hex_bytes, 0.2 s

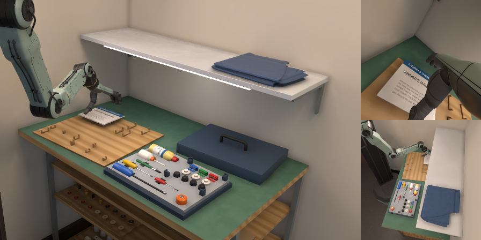R -347 767 1825, 0 100 0, 58 0 81, 115, tips 19 -43 126, 27 154 126, 5 155 128, -16 155 124. Base. Camera 1625, 3 40 92, 100 -6 0

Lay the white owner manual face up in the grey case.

8018018F18008008000007FF8258168007E88188007E78197FF7ED812800800800
